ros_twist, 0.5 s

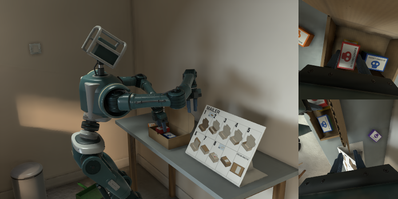R 506 -200 228, 2 -8 -100, 99 14 1, 33. L 392 -20 66, 22 3 -97, 14 -99 0, 49. Base. Camera -341 -1704 811, 34 89 -29, 93 -37 -3

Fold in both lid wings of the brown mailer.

right_twist: {linear: {x: 0.000, y: 0.000, z: 0.000}, angular: {x: 0.00, y: 0.00, z: 0.00}}
right_gripper: {position: 0.033}
left_twist: {linear: {x: 0.002, y: -0.001, z: -0.018}, angular: {x: 0.00, y: 0.01, z: 0.00}}
left_gripper: {position: 0.059}
cmd_vel: {linear: {x: 0.000, y: 0.000}, angular: {z: 0.000}}
